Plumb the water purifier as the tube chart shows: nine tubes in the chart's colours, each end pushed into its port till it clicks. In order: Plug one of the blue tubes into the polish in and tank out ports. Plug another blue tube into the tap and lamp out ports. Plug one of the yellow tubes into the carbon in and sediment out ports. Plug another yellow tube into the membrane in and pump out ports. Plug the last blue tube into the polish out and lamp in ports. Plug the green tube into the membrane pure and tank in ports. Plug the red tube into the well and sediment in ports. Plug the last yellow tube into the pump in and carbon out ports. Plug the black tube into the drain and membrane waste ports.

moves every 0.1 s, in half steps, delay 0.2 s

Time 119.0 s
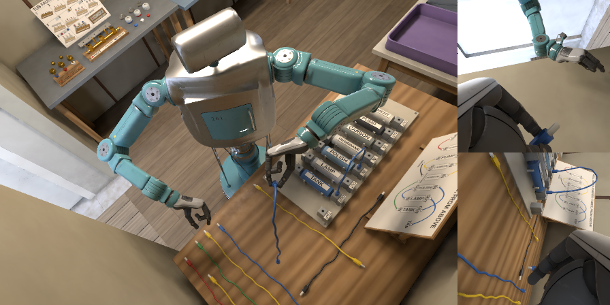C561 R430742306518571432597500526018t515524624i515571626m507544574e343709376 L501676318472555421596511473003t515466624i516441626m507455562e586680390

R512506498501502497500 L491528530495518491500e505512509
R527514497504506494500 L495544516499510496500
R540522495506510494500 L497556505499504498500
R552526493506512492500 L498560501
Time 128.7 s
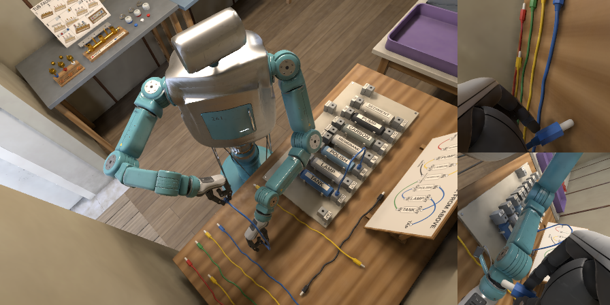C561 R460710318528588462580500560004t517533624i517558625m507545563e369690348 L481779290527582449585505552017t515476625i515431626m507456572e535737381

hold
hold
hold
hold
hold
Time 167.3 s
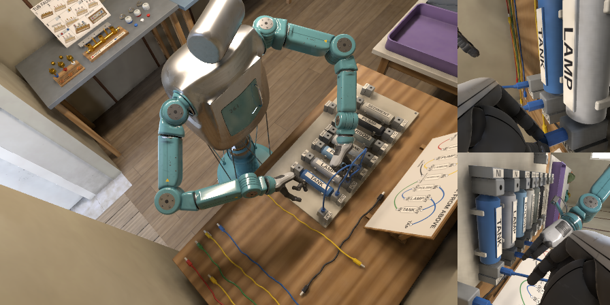C561 R524746330564562455559498581017t515524624i515570625m506543574e410710321 L573762349545562435582501557000t513463624i516444626m506455564e576700457

hold
hold
R505500503501500502500 L505528509t503490497m500499499
R506500506503498508500 L503526508506500500500t503496498i502508497m500500501
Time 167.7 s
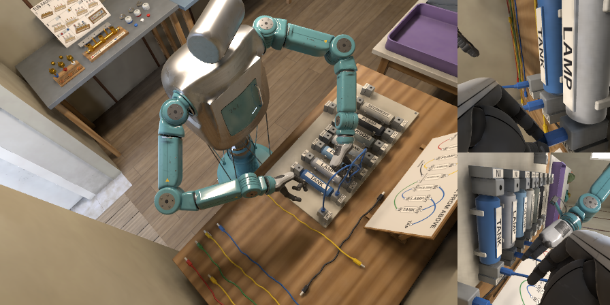C561 R524745330564562455559498581017t515524624i515570625m506543574e410710321 L573763349545562435582501557000t513462624i516444626m506455564e575701457

R509498516504496513500 L502520506504500501500t502506500i500496499m500499504
R514496523504494520500 L499514504502500499500t502513501i499488499m500503507
R517496532506494525500 L496504506t501514501i499487499m500501508
R517494539508492531500 L491492509500500500500t501509500i500489499
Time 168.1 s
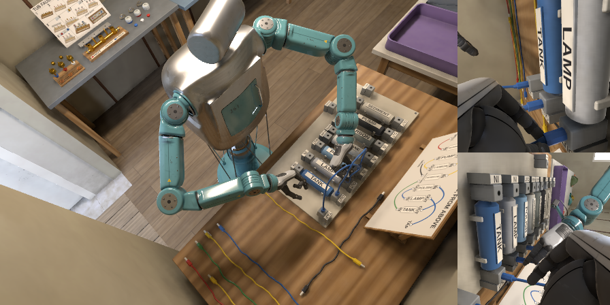C561 R525745333560568458557500582017t515524624i515570625m506543574e413710320 L573763349544562435582501557002t514465623i516441626m506455566e575701457

R513494540509492533500 L483476518497500499500t500503500i500496500m500500502
R514494542509492533500 L477472533m500500502
R516496541509492533500 L473466547i500502500
R517496539508490531500 L472458556
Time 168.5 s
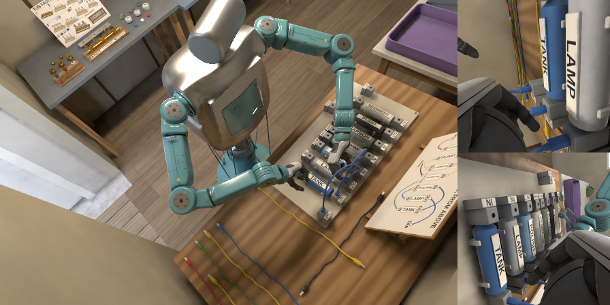C561 R528745341546582465551508585017t515524624i515570625m506543574e425707319 L570760353545561435582501557018t515476624i515429625m506456573e575704462

R514494535507492527500 L478450562501500502500i500501500
R510496530506494523500 L490446565503498503500
R509498520506496517500 L504450568509494508500
R506500513503496509500 L516458573515492512500
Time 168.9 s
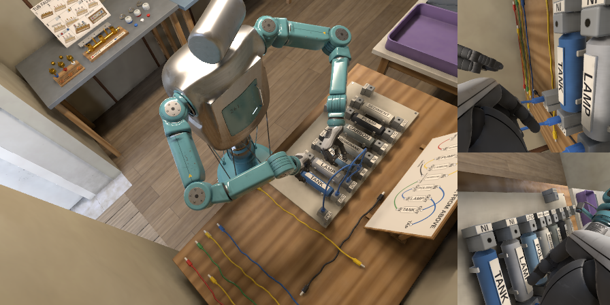C561 R530744349529592472543514589017t515524624i515570625m506543574e439703320 L565751365545562435582501558018t515476624i515430625m506457574e576705476

R502500506501498504500 L526466578520488516500
R501500502 L529472581523486520500
L529478575523486520500
L525482563523488518500
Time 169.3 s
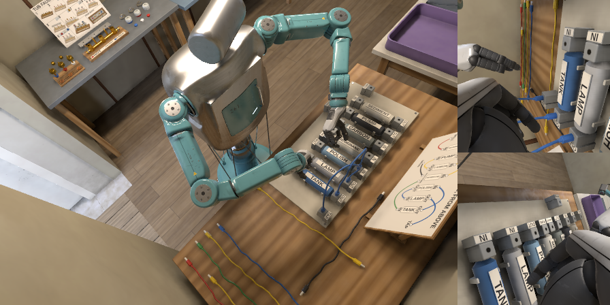C561 R531744352523594474541515590017t515524624i515570625m506543574e445702322 L569742382543573447577501564018t515476624i515430625m506457574e577696490

L518488547517492513500
L512492530509494508500
L506496513
L503498503503498501500
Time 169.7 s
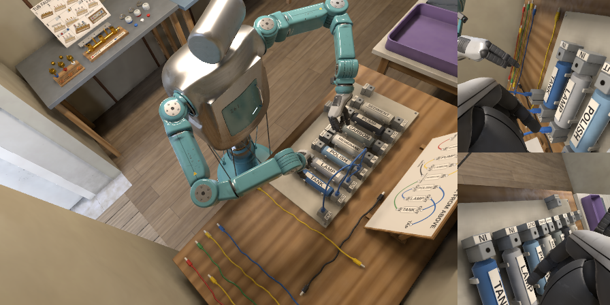C561 R531744352523594474541514590017t515524624i515570625m506543574e445702322 L573740395538584461572500570018t515476624i515430625m506457574e575689499

hold
hold
hold
B497499491
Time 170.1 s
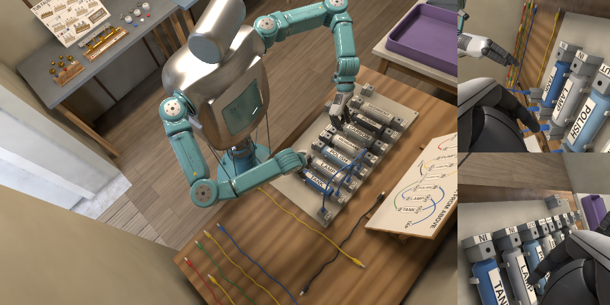C561 R531744352523594474541514590017t515524624i515570625m506543574e445702322 L574739396538584462571500571018t515476624i515430625m506457574e575688500

B492497475
B487496459
B483494446
L498500501 B481494438
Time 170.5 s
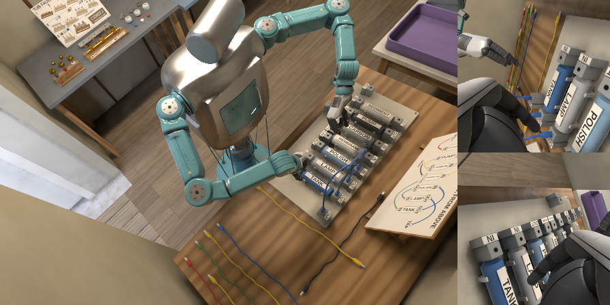C561 R524744349522594473545515588017t515524624i515570625m506543574e440702323 L570739391536585460574500567018t515476624i515430625m506457574e576688496

B480494436
B481494438
B483494446
B487496458
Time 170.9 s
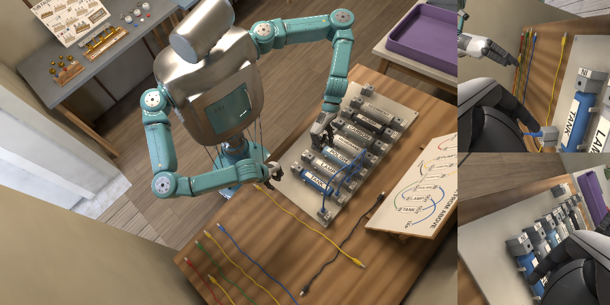C561 R498744342516594470561514578017t515524624i515570625m506543574e411702331 L550739374528585454586500552018t515476624i515430625m506457574e576688477

B492497474
hold
hold
hold
